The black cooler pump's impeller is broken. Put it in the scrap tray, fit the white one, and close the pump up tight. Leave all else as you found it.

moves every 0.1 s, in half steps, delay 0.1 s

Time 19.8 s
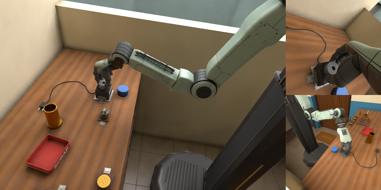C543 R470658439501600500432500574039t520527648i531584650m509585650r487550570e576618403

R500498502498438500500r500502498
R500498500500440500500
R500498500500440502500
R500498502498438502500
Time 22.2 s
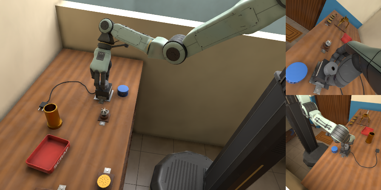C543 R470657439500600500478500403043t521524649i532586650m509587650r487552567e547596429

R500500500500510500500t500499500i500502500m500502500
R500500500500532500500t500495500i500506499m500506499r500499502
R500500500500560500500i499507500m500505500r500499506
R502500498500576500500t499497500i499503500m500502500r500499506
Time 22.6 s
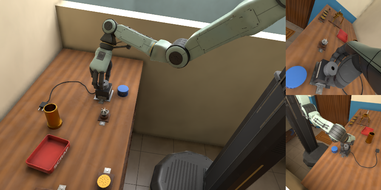C543 R470657439500600500459500409050t521521648i532590649m509591650r487551568e551600428

R504500498500578500500t499500500r500499507
R502500500500578500500r500499506
R500500500500576500500r500498505
R500502498500574502500r500499503
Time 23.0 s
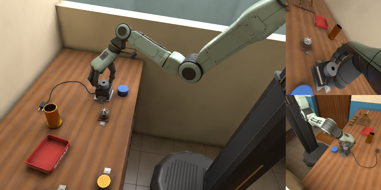C543 R470657439501600500415501447053t520520648i531592650m509592650r487549577e566611420

R500502498500572502500
R500500500502570500500r500500501
R500500500502566500500
R500502498502564500500
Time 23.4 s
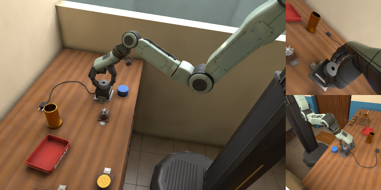C543 R470657439501600499400501499053t520520648i531592650m509592650r487549580e576617411

R500502498502562500500
R500500500502562500500
R500500500502562500500
R500500500502562500500
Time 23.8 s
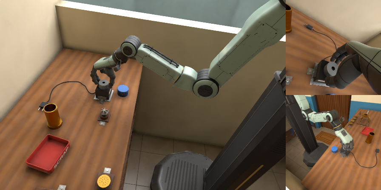C543 R471657439500600499411501545053t520520648i531592650m509592650r487548580e580619406

R500502500502562500500
R498500498500564500500
R498500498500566498500
R500500500502570498500
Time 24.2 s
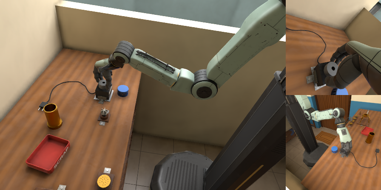C543 R470657439499600499442500582053t520520648i531592650m509592650r487548580e576618402

R500502500502576498500
R500500500500578498500
R498500500500576498500
R498500500500576496500
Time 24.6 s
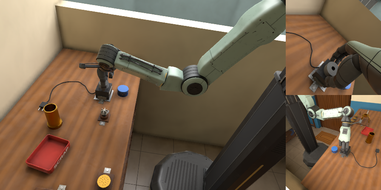C543 R470657439499600500496500600053t520520648i531592650m509592650r487548580e564613401

R500500498500574496500
R500498500500548498500
R502498500500518498500
R502498500
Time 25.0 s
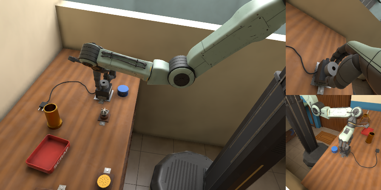C543 R470657439499600500538500592053t520520648i531592650m509592650r487548580e549604401

hold
Rt500501500i500499500m499498500
R500502500500498500500t500505500i500495500m499495500
Rm500495500
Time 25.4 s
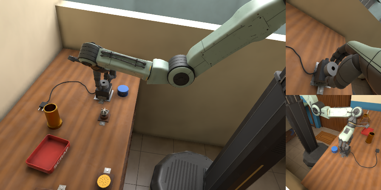C543 R470657439500600500538500592051t520520648i531591650m508590650r487548580e548604401

R502500500500496500500i500495500m500495500
R500498500t500503500i500496500m500495500
R500498500500496498500t500499500i500496500m500500499
R500500500500496498500t500504500i500498500m500497499
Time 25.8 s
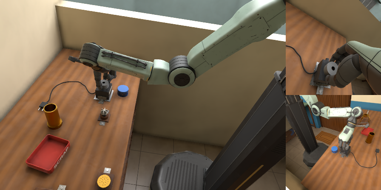C543 R471657439500600500536500593043t520524648i531586650m508586650r487548580e549604401

R500500500500494500500t501519496i499492498m500491497r500500497
R500498498500486500500t502533491i498486496m499484495r500500496
R500498500500462500500t503537489i498483496m499483494
R500498500500438502500t502537488i498481495m499481493r500500497
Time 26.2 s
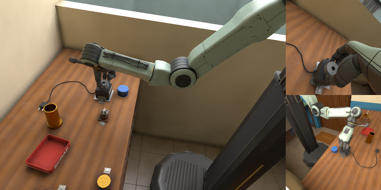C543 R470657439501600500527500596039t520527648i531585650m507585649r487549576e551605401

R500498500500426502500r500500497
R500498500500424502500t503536488r500500497
R500498500500424500500r500501497
R500498500500426500500m500481494r500501497
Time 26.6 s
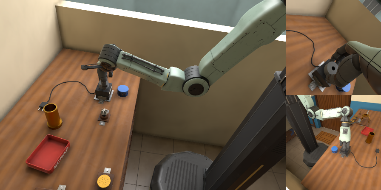C543 R470657439501600500472500596038t520527648i531584650m507584649r487549573e565614401

R500498500498428502500
R500498500498432502500r500501497
R500498500500436502500
R500498500500438502500
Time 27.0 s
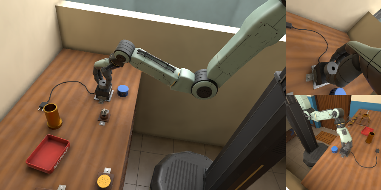C543 R470657439501600500426501568038t520527648i531584650m507584650r487550569e576618403

R500498500498438502500r500501498
R500498500498438500500
R500498500498438500500
R500498500498438500500
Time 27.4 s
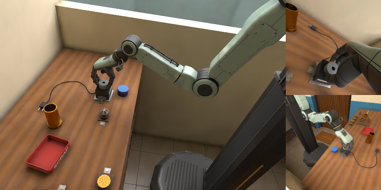C543 R470657439501600500403500526038t520527648i531584650m507584650r487551567e580619406

R500498500500438500500
R500498500500436500500
R500498500498432500500
R500500500498430500500
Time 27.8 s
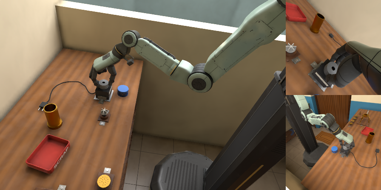C543 R470657439500600501403500477038t520527648i531584650m507584650r487551567e575617412

R500500500500426498500
R500498500500424498500
R500500500498424498500
R500500500498424498500
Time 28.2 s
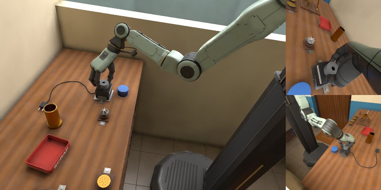C543 R470657439500600500430500429038t520527648i531584650m507584650r487551567e564610421

R500500500500424498500
R500498500500428498500
R500498498500454498500
hold
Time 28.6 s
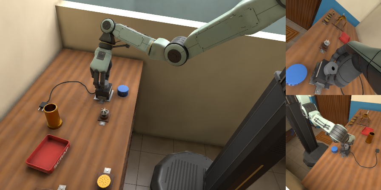C543 R470657439500600500477499403038t520527648i531584650m507584650r487551567e549598429

hold
hold
Rt500519496i499490498m500491497
R500500500500502500500t501500500i500500501m500499500
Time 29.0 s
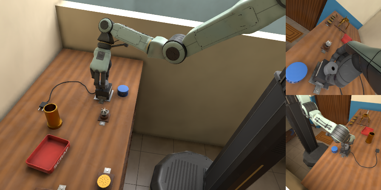C543 R470657439500600500479500402038t520527648i531584650m507584650r487551567e547596429

R500500500500504500500t500499500i500501500m500501500
R500500500500506500500
R500500500500508500500t500501500i500501500m500501500
R500500500500514500500t500500499i500501500
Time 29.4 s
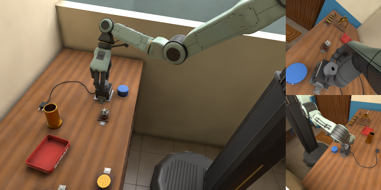C543 R470657439500600500476500403043t520524649i531586650m507585650r487551567e548596429

R500500500500538500500t500496500i500505500m500505500r500500501
R502500500500564498500t500495500i499506500m500506500r500498506
R504500500500576500500r500497508
R502500500500578500500t500499500i500502500m501502500r500497508
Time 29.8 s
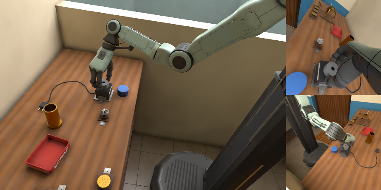C543 R470656439501600500444500417052t520520649i531591650m507591650r487550571e555603426

R500502498500578500500t499501500r500499506
R500502498502576502500r500500504
R500502500502574502500r500501503
R500500500502570500500
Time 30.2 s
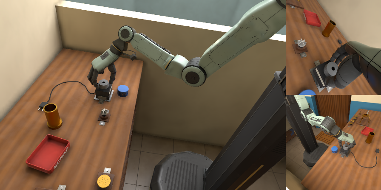C543 R470657439501600500407500463053t519520649i531592650m508592650r487548578e570613417

R500500500502568500500r500500501
R500500500502566500500
R500500498502564502500
R500502498502562500500
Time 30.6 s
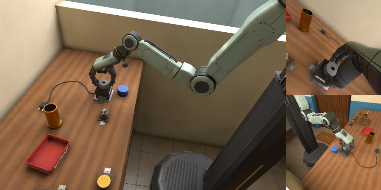C543 R470657439501600499401501514053t519520649i531592650m508592650r487548580e578618409

R500502498500560500500
R500500500502562500500
R500502500502564498500
R498500500502564498500
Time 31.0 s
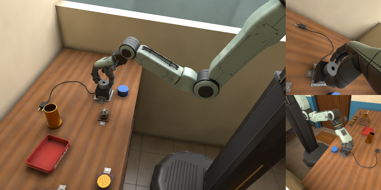C543 R471657439500600499418500558053t519520649i531592650m508592650r487548580e579619404

R498500500502566500500
R500502498502568498500
R500500498500572498500
R500500500500574498500
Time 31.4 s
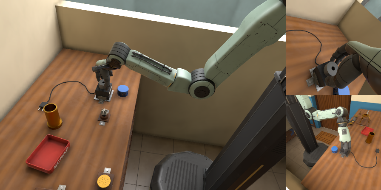C543 R471657439499600499458500591053t519520649i531592650m508592650r487548580e573617402

R498500500502576498500
R498500500502578496500
R500500498500578496500
R500500500500566498500
